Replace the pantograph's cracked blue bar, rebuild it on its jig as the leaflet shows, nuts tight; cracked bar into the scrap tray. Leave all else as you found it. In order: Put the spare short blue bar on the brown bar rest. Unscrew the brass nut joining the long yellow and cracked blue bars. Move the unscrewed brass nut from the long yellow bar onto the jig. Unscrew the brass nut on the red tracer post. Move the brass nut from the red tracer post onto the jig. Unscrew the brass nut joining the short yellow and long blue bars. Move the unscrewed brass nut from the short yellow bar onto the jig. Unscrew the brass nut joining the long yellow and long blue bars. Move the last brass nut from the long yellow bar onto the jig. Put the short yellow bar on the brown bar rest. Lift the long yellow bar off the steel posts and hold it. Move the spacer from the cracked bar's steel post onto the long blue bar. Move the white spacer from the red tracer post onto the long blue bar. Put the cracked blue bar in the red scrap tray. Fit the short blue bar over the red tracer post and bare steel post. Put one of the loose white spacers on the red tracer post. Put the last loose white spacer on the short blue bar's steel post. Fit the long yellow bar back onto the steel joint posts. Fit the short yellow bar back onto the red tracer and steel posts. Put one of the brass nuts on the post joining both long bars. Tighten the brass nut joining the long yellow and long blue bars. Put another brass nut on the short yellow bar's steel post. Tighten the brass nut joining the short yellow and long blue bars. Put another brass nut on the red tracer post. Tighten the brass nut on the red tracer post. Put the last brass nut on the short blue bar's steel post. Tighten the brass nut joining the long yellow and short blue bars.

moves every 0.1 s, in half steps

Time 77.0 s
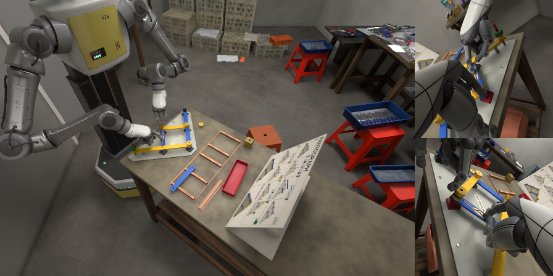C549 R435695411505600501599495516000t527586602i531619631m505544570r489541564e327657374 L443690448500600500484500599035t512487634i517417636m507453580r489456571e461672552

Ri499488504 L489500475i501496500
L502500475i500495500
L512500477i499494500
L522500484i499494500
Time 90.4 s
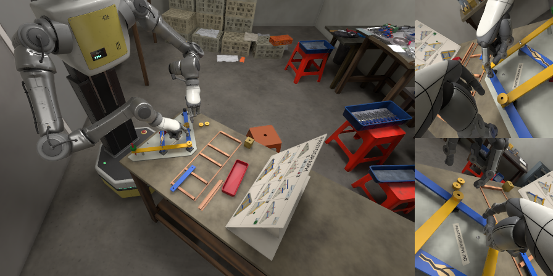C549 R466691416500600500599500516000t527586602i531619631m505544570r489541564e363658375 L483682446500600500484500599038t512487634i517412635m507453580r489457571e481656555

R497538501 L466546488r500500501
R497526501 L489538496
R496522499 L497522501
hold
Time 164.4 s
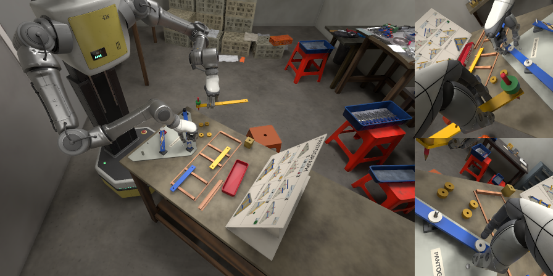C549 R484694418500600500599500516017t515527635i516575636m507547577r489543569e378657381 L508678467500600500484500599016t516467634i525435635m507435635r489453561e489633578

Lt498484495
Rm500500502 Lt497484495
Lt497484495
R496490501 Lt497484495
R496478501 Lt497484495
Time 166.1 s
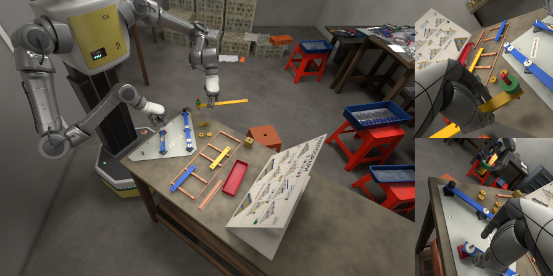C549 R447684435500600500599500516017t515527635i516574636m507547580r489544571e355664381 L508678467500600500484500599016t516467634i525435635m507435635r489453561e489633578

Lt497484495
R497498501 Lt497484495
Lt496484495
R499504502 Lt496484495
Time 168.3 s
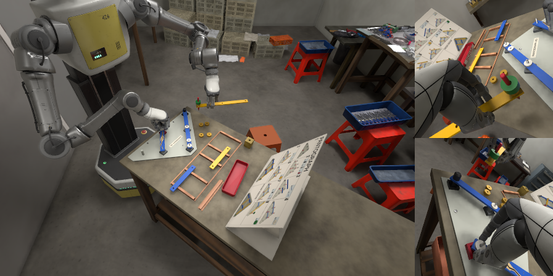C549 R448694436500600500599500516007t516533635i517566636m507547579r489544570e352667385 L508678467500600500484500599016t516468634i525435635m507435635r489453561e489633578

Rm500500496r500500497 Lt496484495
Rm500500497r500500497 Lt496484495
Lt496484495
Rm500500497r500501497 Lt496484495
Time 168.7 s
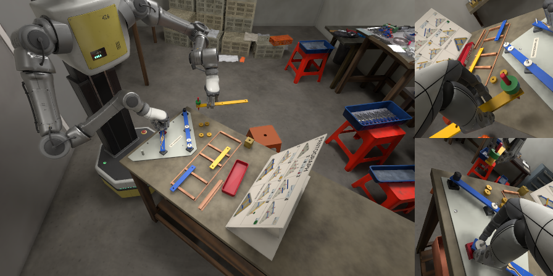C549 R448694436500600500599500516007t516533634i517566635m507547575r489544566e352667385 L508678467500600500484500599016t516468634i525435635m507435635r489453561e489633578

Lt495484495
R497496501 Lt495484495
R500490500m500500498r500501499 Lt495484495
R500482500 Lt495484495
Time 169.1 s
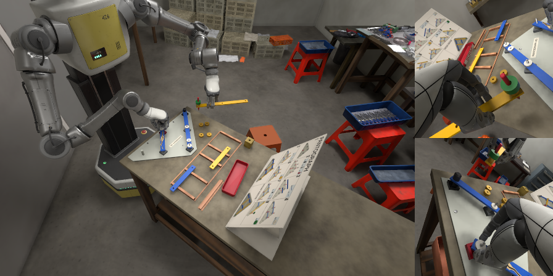C549 R448693436500600500599500516007t516533634i517566635m507547573r489545564e353667384 L508678467500600500484500599016t516468634i525435635m507435635r489453561e489633578

R500478500 Lt495484495
R498476499 Lt495484495
R498478499 Lt495484495
R497484501 Lt495484495
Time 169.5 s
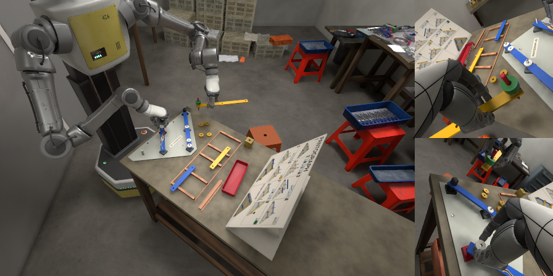C549 R448689436501600500599499516007t516533634i517566635m507547572r489545564e355666383 L508678467500600500484500599016t516468634i525435635m507435635r489453561e489633578

R497492501 Lt495484495
Lt495484495
Lt495484495
Lt495484495
R503496499 Lt495484495
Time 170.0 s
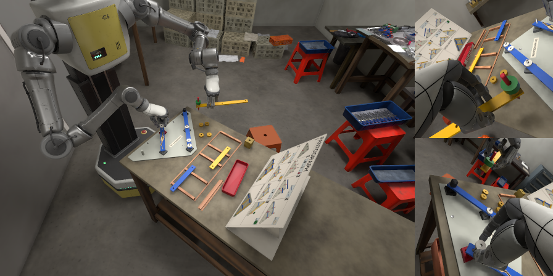C549 R448688436500600500599500516007t516533634i517566635m507547572r489545564e355666383 L508678467500600500484500599016t516468634i525435635m507435635r489453561e489633578

R511490498 Lt495484495
R530488493 Lt495484495
R553494488 Lt495484495
R573498483 Lt495484495
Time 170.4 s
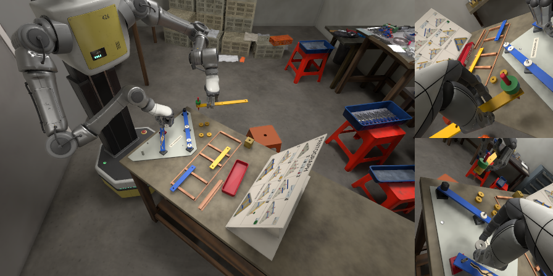C549 R457687434500600500599500516007t516533634i517566635m507547572r489545564e362665383 L508678467500600500484500599016t516468634i525435635m507435635r489453561e489633578

R585498478 Lt495484495
R589498479 Lt495484495
R590498478 Lt495484495
R576508481 Lt495484495
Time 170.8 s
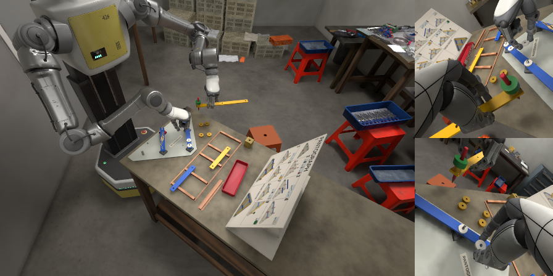C549 R477687429500600500599500516007t516533634i517566635m507547572r489545564e376660383 L508678467500600500484500599016t516468634i525435635m507435635r489453561e489633578

R551526488 Lt495484495
R523536493 Lt495484495
R505530497 Lt495484495
R498520499 Lt495484495i499508498
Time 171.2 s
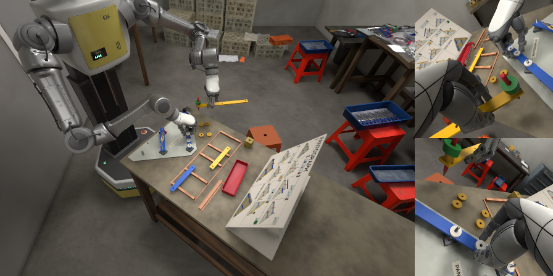C549 R482693428500600500599500516007t516533634i517566635m507547572r489545564e379661385 L508678467500600500484500599016t516468634i525435635m507435635r489453561e489633578

Lt495484495
Ri500495499 Lt495484495
Lt495484495
Lt495484495
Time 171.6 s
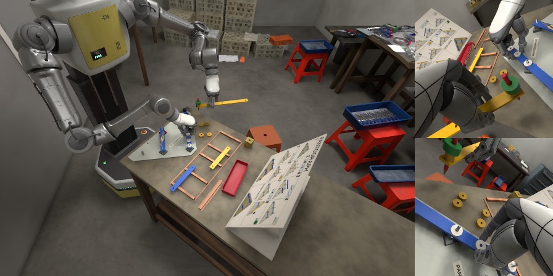C549 R482694428500600500599500516007t516533634i517566636m507547572r489545564e379661386 L508678467500600500484500599016t516468634i526435635m507435635r489453561e489633578

Lt495484495
Lt495484495
Rt501503499i500497499 Lt495484495
Rt500499500i500499500 Lt495484495i499508497
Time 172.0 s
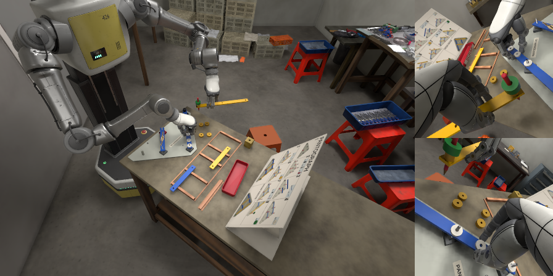C549 R482694428500600500599500516007t516533634i517566636m507547572r489545564e379661386 L508678467500600500484500599016t516468634i526435635m507435635r489453561e489633578

Ri500501500 Lt495484495
Lt495484495
Rt500499500i500501500 Lt495484495
Ri500502500 Lt495484495
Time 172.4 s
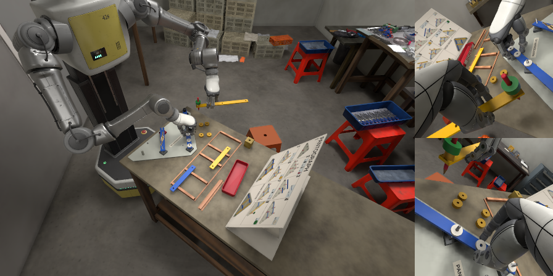C549 R482694428500600500599500516010t515532634i517568636m507547572r489545564e379661386 L508678467500600500484500599016t516468634i526436635m507435635r489453561e489633578

Rt499495500i499506500 Lt495484495
Rt499492500i500509500m500499503r500499504 Lt495484495
Rm500500505r500499505 Lt495484495
Rt500497500m500500505r500499505 Lt495484495
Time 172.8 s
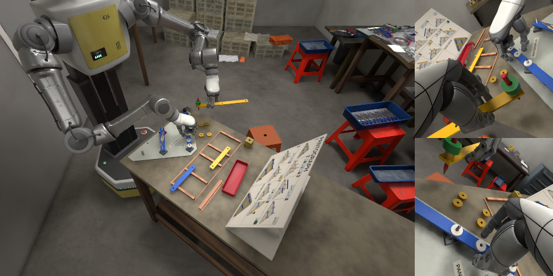C549 R482694428500600500599500516021t514524634i517576636m507547575r489544568e379661386 L508678467500600500484500599016t516468634i526436635m507435635r489453561e489633578

Rm499501505r500499504 Lt495484495
Rm499500504 Lt495484495
Lt495484495
Rr500500501 Lt495484495m500507497
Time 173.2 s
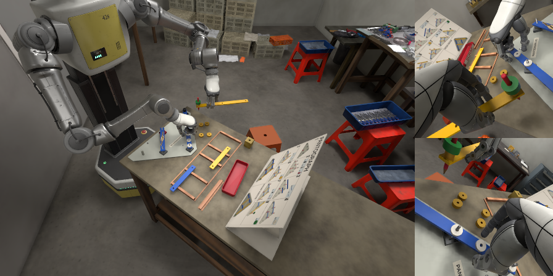C549 R482694428500600500599500516021t514525634i517577636m506547580r489543571e379661386 L508678467500600500484500599016t516468634i526436635m507435635r489453561e489633578

R498494499e505492491 Lt495484495
R498486499e508490490 Lt495484495
R498474499 Lt495484495
R498460499 Lt495484495
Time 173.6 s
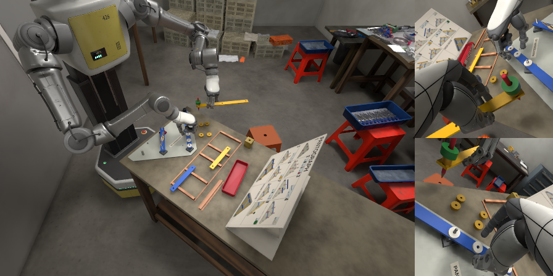C549 R482692428501600500599499516021t514525634i517577636m506547580r489544571e380660384 L508678467500600500484500599016t516468634i526436635m507435635r489453561e489633578

R497460501 Lt495484495
R497468501 Lt495484495
R498480499 Lt495484495
Lt495484495
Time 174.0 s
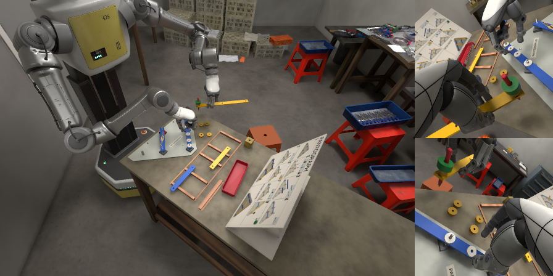C549 R482685428501600500599499516021t514525634i517577636m506547580r489544571e382657383 L508678467500600500484500599016t516468634i526436635m507435635r489453561e489633578

Lt495484495
R496498499 Lt495484495
Lt495484495
Rt500499500i500501500m500500501 Lt495484495
Rt499492501i501510501m500501512 Lt495484495
Rt497480501i502522501m499515537 Lt495484495
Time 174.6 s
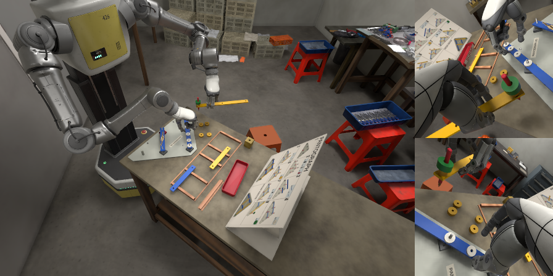C549 R482685428500600500599500516028t514520635i517583637m506546587r489544571e382657383 L508678467500600500484500599016t516468634i526436635m507435635r489453561e489633578

Rt495471499i506529499m498539550 Lt495484495
Rt496473498i505521499m499561540 Lt495484495
Ri506513498m501545518 Lt495484495
Ri504506499m502527503 Lt495484495
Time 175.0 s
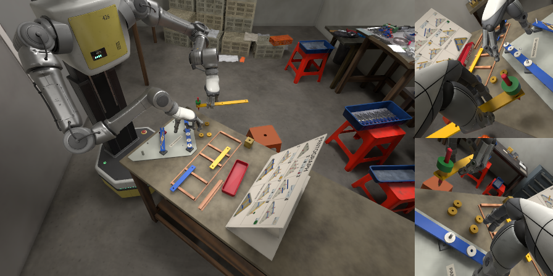C549 R482685428500600500599500516100t509490633i524611635m506604635r489544571e382657383 L508678467500600500484500599016t516468634i526436635m507435635r489453561e489633578

Rm502512500 Lt495484495
Lt495484495
Lt495484495
R492498499t501506501i500497501m500494500 Lt495484495
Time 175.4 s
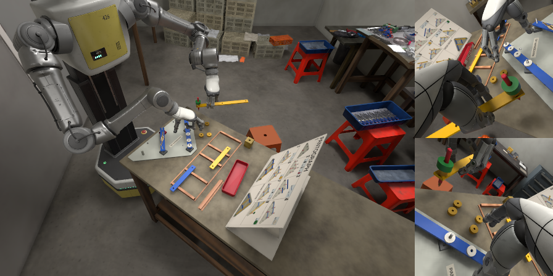C549 R482685428500600500599500516104t509490633i526612635m507613635r489544571e382657383 L508678467500600500484500599016t516468634i526436635m507435635r489453561e489633578

R480498497t501510501i500494500m500490500 Lt495484495
R462498494t502512501i500491500m500488500 Lt495484495
R442498489t502511500i500491499m500489500 Lt495484495
R426498488t502510500i500491500m500490500 Lt495484495
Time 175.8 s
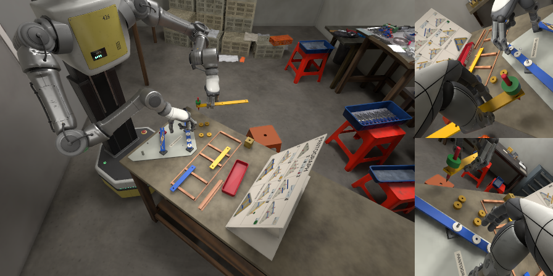C549 R475685427501600500599499516082t511503634i526602635m507600635r489544571e375659381 L508678467500600500484500599016t516468634i526436635m507435635r489453561e489633578

R414498486t502510500i500490500m500490500 Lt495484495
R412500487t502510500i500489500m500489500 Lt495484495
R418500487t502510500i500489500m500489500 Lt495484495
R434500488t502510500i500489500m500489500 Lt495484495
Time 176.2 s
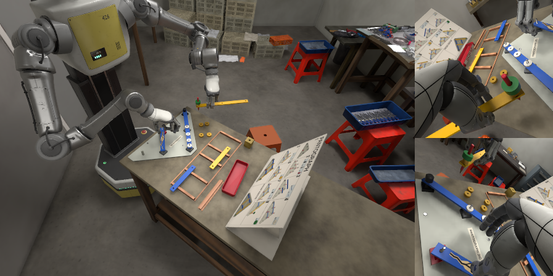C549 R455685424501600500599499516053t513516634i525587635m507585636r489544571e359660377 L508678467500600500484500599016t516468634i526436635m507435635r489453561e489633578

R454500493t501509500i500489500m500489500 Lt495484495
R473500497t501508500i500490500m500495500 Lt496484495
R488500498499500502500t500502500i500495500m500496500 Lt496484495
Rt500503500i500497500 Lt496484495
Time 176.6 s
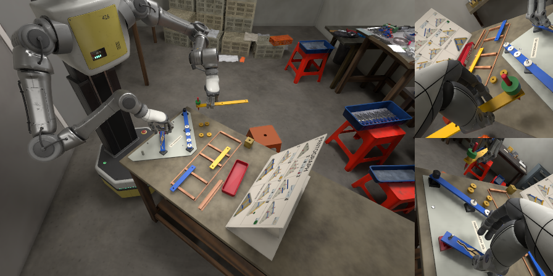C549 R450685423500600500599500516036t514524634i525576636m507576636r489544571e353660376 L508678467500600500484500599016t516468634i526436635m507435635r489453561e489633578

Rm500497499r500500499 Lt496484495
Rt500505499i500497499m500497499r500500497 Lt496484495
Rt500501500i500499500m500500499r500499500 Lt496484495
Rm500501500r500500501 Lt496484495
Lt496484495
Lt496484495
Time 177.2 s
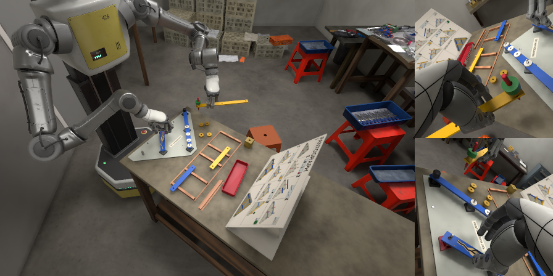C549 R451685423500600500599500516033t515526634i526575635m507575635r489544571e353660376 L508678467500600500484500599016t516468634i526436635m507435635r489453561e489633578

Rm500500501 Lt496484495
Lt496484495
Lt496484495
Lt496484495
Lt496484495
Lt496484495
Lt496484495
Lt496484495
R497504501 Lt496484495
R497516501 Lt496484495
R498528499 Lt496484495
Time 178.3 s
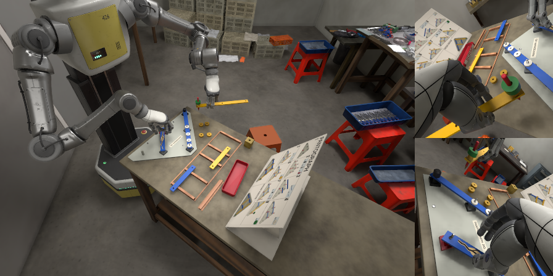C549 R451687423500600500599500516033t515526634i526575635m507575636r489544571e353661376 L508678467500600500484500599016t516468634i526436635m507435635r489453561e489633578

R499538497500498500500 Lt496484495
R498538499 Lt496484495
R496530499 Lt496484495
R496518501 Lt496484495
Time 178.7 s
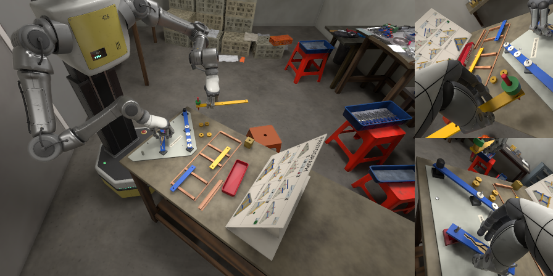C549 R450694423500600500599500517033t515526634i526575635m507575636r489544571e350663378 L508678467500600500484500599016t516468634i526436635m507435635r489453561e489633578

Lt496484495
Lt496484495
Lt496484495
Lt496484495
Rt501504500i500496500m500496500 Lt496484495
Rt501505500i500495500m500494500 Lt496484495
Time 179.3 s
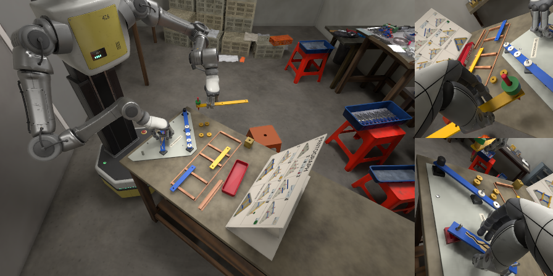C549 R450695423500600500599500517033t515526634i526575635m507575636r489544571e349663378 L508678467500600500484500599016t516468634i526436635m507435635r489453561e489633578

Rt501505500i500495500 Lt496484495
Rt501504500i500495500m500494500 Lt496484495
Rt501504500i500495500m500494500 Lt497484495
Ri500494500m500494500 Lt497484495
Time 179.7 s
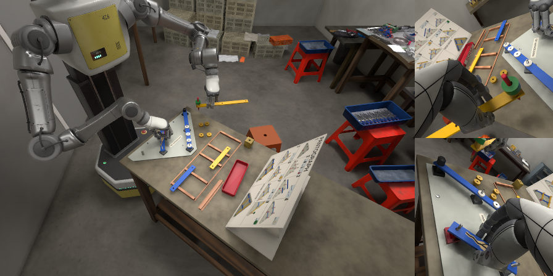C549 R450695423500600500599500517019t515532634i526568636m507567636r489544571e349663378 L508678467500600500484500599016t516468634i526436635m507435635r489453561e489633578

Rt500499500i500494500m500499499 Lt497484495
Rt500505499i500498499m500497498 Lt497484495
Rt501511497i499497498m500495497r500500497 Lt497484495
Rt502515496i499495498m500494498 Lt497484495
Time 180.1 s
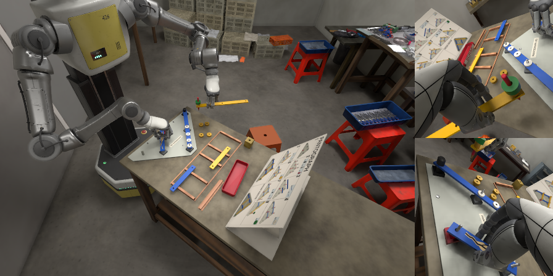C549 R450695423500600500599500517018t515532634i526566636m507566635r489544571e349663378 L508678467500600500484500599016t516468634i526436635m507435635r489453561e489633578

Rt501514496r500500497 Lt497484495
Rt501513496i499494498m499493497r500500497 Lt497484495i498508497
Rt501513497i499493498r500500497 Lt497484495
Rt501512497r500500497 Lt497484495
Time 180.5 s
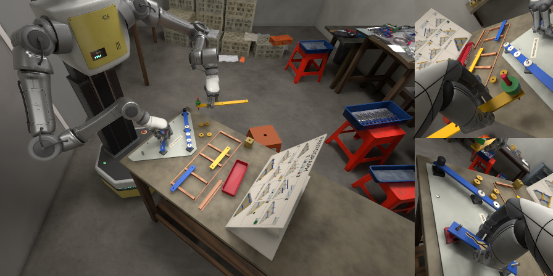C549 R450695423500600500599500517016t516533634i526566636m507566635r489544566e349663378 L508678467500600500484500599016t516468634i525436635m507435635r489453561e489633578

Rt501513497r500501497 Lt497484495
Rt501513496m500493498r500501497 Lt497484495
R500498500501500498500t501513496r500501497 Lt497484495
R500492500501498498500t501513496r500501497 Lt497484495
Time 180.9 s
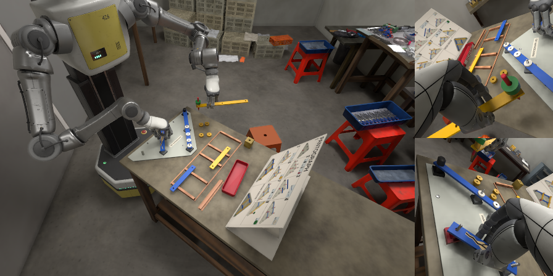C549 R451695423500600500599500517016t516533634i526566636m507566636r489545563e349663379 L508678467500600500484500599016t516468634i525436635m507435635r489453561e489633578

R498486499501498498500t501513496 Lt497484495
R498482499t501513497r500501499 Lt497484495
R498478499t501513497r500501499 Lt497484495
R498476499t501513497 Lt497484495
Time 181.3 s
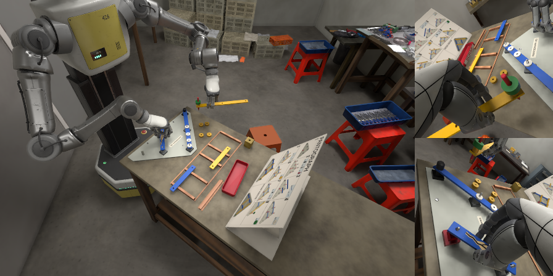C549 R451692423501600500598499518017t516533634i526565636m507565636r489546560e350662377 L508678467500600500484500599016t516468634i525436635m507435635r489453561e489633578

R498476499t501513496 Lt497484495
R497484501t501513496 Lt497484495
R497492501 Lt497484495
Lt497484495
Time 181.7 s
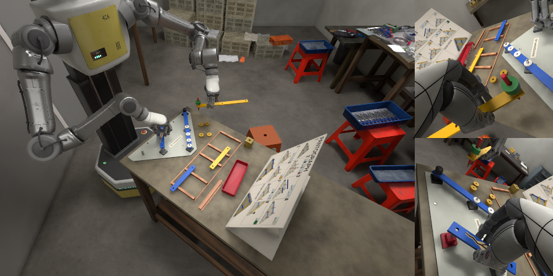C549 R451689423501600500598499518016t516533634i526565636m507566636r489546560e351661376 L508678467500600500484500599016t516468634i525436635m507435635r489453561e489633578

Lt497484495
Lt497484495i499508497
R498490499 Lt497484495
R498476499 Lt497484495
R516468491501504496500 Lt497484495
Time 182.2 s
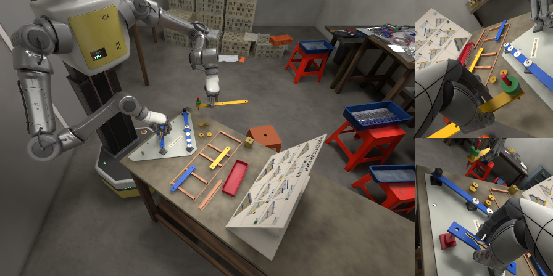C549 R451686423501600501598499518016t516533634i526565636m507566636r489546560e352660376 L508678467500600500484500599016t516468634i526436635m507435635r489453561e489633578

R544470475504512493500 Lt497484495
R568478460506520489500 Lt497484495
R581488454507524485500 Lt497484495
R587496449507526485500 Lt497484495
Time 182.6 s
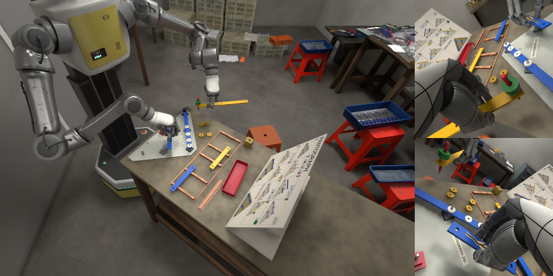C549 R464682416508600504599491505016t516533634i526565636m507566636r489546560e358660377 L508678467500600500484500599016t516468634i526436635m507435635r489453561e489633578

R589498450508526484500 Lt497484495
R589496450506526483500e543508523 Lt497484495
R589496448506526483500 Lt497484495
R589498448506526483500 Lt497484495
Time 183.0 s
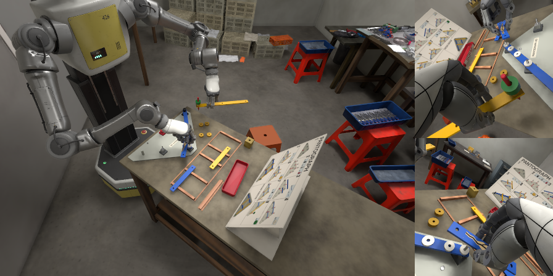C549 R484681405520598507597481486016t516533634i526566636m507566636r489546560e368662381 L508678467500600500484500599016t516468634i526436635m507435635r489453561e489633578

R589500450506526483500 Lt497484495
R589498450506528483500 Lt497484495
R589498450506528483500 Lt497484495
R589498450506526483500 Lt497484495
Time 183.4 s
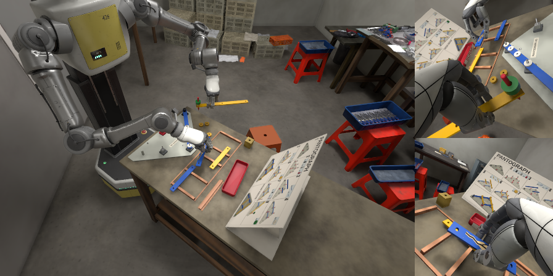C549 R502681395530595508591474469016t516533634i526565636m507566636r489546560e380663389 L508678467500600500484500599016t516468634i526436635m507435635r489453561e489633578

R589498450506526483500e568490538 Lt497484495
R589500450505522485500 Lt497484495
R588504452504516489500e578462520 Lt497484495
R586508451501512492500e580446508 Lt497484495
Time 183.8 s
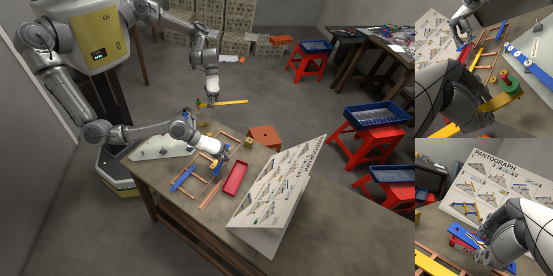C549 R522682384540591507582467453016t516533634i526565636m507566636r489546560e395658395 L508678467500600500484500599016t516468634i526436635m507435635r489453561e489633578

R584510452e583438511 Lt497484495
R568510460e576442517 Lt497484495
R545506473 Lt497484495
R523502482 Lt497484495
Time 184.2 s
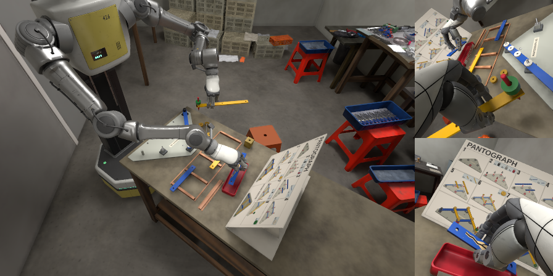C549 R539684374542590505579466450016t516533634i526565636m507566636r489546560e410647397 L508678467500600500484500599016t516468634i526436635m507435635r489453561e489633578

R506498494 Lt497484495
Lt497484495
Lt497484495
Lt497484495
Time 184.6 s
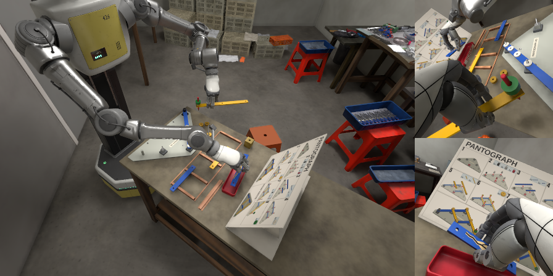C549 R541685374543590505579465450016t516533634i526565636m507566636r489546560e411646398 L508678467500600500484500599016t516468634i526436635m507435635r489453561e489633578

R497506501501502498500 Lt497484495
R496518501501504498500 Lt497484495
R493530502500504500500 Lt497484495
R495536503500504500500 Lt497484495
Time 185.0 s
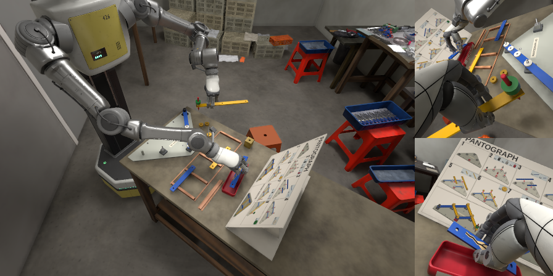C549 R541690374543590504578465448016t516533634i526565636m507566636r489546560e412647400 L508678467500600500484500599016t516468634i526436635m507435635r489453561e489633578

R495536503500504500500 Lt497484495
R496528501 Lt497484495
R496516501 Lt497484495
Lt497484496
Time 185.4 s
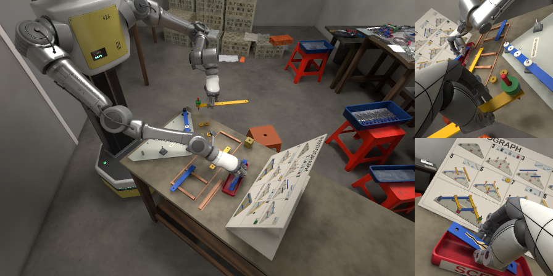C549 R540695374543590504577465447016t516533634i526565636m507566636r489546560e413648404 L508678467500600500484500599016t516468634i526436635m507435635r489453561e489633578

R496498501 Lt497484496
Lt497484495
Lt498484495
Lt498484495
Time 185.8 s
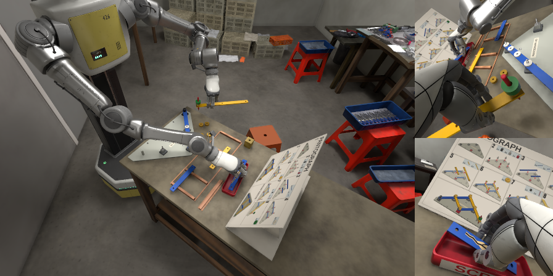C549 R540695374543590504577465447016t516533634i526565636m507566636r489546560e413648404 L508678467500600500484500599016t516468634i526436635m507435635r489453561e489633578

Lt498484495
R496496499 Lt498484495
Lt498484495
Lt498484495
R496496501 Lt498484495
Lt498484495
Rt502510498i499495499m499495498 Lt498484495
